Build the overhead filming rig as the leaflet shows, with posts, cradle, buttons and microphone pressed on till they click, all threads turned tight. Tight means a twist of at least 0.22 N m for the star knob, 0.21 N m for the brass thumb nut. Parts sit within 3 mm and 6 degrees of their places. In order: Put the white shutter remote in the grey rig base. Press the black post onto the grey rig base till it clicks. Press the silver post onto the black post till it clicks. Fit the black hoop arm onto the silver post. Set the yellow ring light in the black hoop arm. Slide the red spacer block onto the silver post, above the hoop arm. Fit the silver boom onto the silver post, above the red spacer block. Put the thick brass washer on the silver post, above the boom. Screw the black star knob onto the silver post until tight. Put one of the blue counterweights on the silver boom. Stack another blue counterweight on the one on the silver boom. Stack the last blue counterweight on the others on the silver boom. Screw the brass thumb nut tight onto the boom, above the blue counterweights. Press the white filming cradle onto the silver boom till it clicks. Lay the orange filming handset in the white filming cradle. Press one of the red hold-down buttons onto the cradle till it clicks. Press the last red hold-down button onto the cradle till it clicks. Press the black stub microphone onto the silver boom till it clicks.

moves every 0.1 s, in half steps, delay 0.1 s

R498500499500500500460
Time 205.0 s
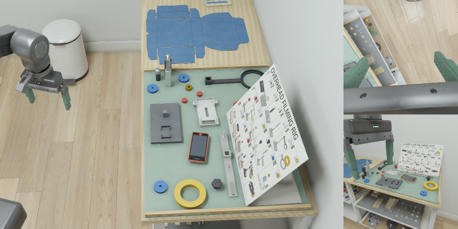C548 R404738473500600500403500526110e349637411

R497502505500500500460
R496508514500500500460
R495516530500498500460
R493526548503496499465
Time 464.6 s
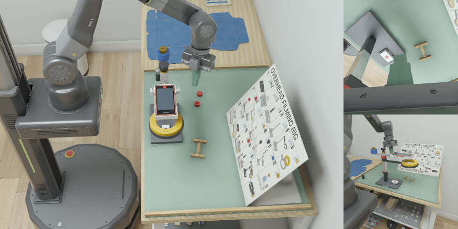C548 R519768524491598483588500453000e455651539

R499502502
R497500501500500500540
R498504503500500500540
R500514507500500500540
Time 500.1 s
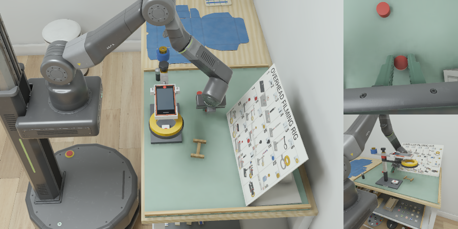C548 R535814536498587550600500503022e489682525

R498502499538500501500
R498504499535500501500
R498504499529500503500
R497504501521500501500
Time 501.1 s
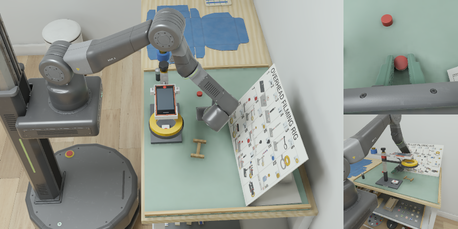C548 R535815535498564577600500503022e494695510

hold
hold
R497498501
R497496501500500500503
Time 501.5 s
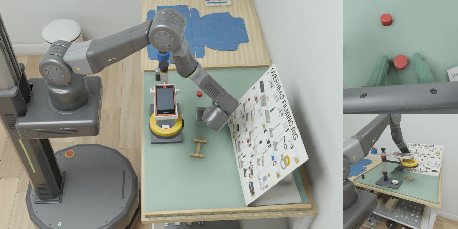C548 R535816536498564576600500503041e494695510

R497486501
R497474501494498501500
R495474497472492499500
R495478492446484495500
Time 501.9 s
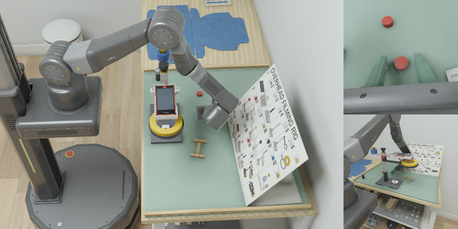C548 R534813535497566575600500504044e493693511

R497482493431478493500
R499482494426478490500
R503482495428478486500
R504480498434480483500
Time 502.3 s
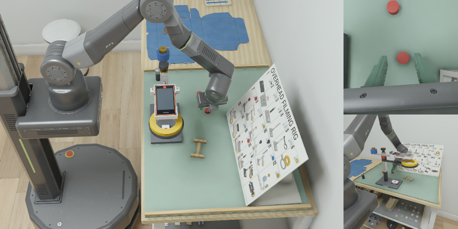C548 R534809534493593537598501518044e486679528

R503482502452486485500
R502484504472490491500
R502492501486496496500
R500498500
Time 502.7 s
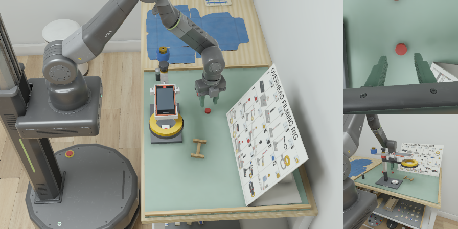C548 R535805534499600502596500529044e480673541

hold
hold
R497510501
R496524502
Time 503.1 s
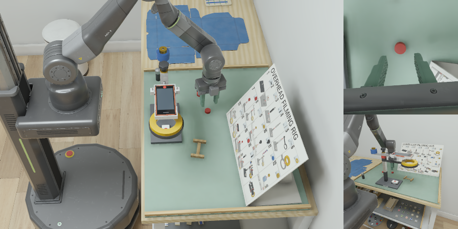C548 R535805534500600499596500529044e480673542

R496540502501498498500
R496546502
R497542501
R500528500
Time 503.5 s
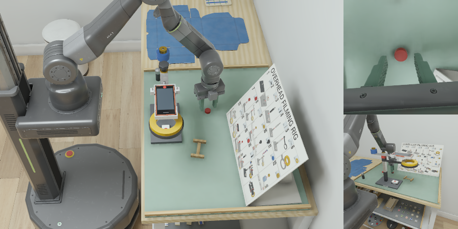C548 R534813534501600500595499530044e484677543

R498512499
hold
hold
hold
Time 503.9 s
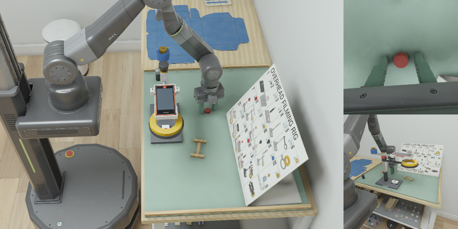C548 R534817534501600500595499530044e486680543

R500500500502500501460
R500500500502500501460
R498500499500500500460
R497498501500500500460
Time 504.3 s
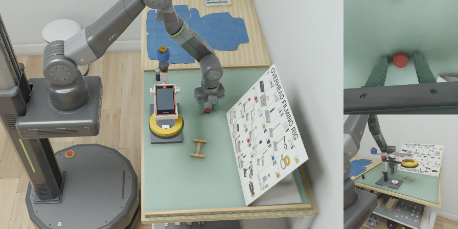C548 R535818534500600500596500530032e486680543

R497498501500500500477
hold
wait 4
R498486499
R498470499
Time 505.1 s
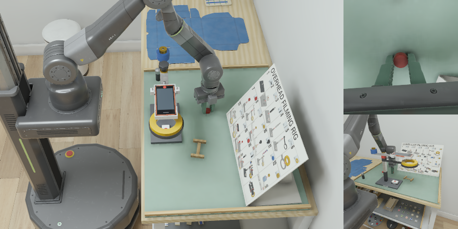C548 R534818534500600500595500530023e486680543

R493446496
R489426491
R482412484
R478406479
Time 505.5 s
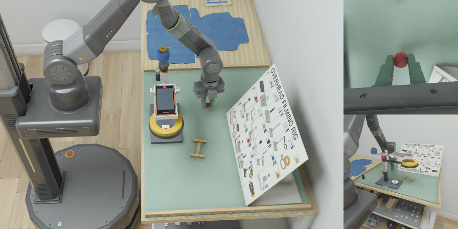C548 R533807533501600500595499530023e480672542

R475402476
R475402476
R474404474
R474404474
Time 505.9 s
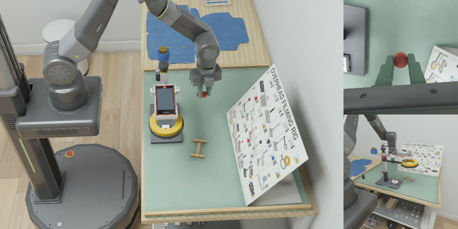C548 R528786529501600500595499530023e466659537

R471406471
R466408468
R462412463
R458418458
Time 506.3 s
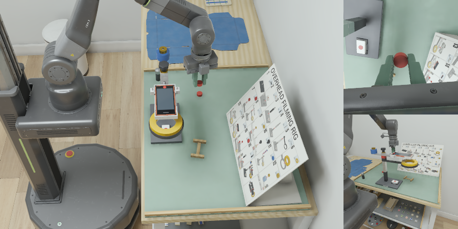C548 R522765522501600501595499530023e450649533

R451426451
R445436445
R442454443
R444472447499502502500
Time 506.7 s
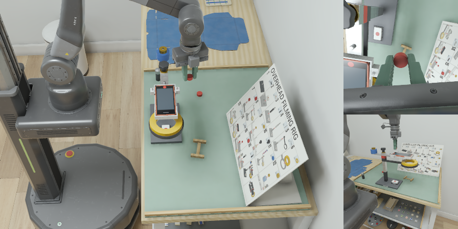C548 R512748512501600501595499530023e434642529

R459486461
R475496476
R489498488
hold
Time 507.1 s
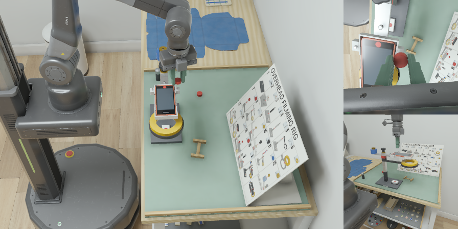C548 R503744503500600500596500529023e426640527

hold
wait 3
R498500503
hold
hold
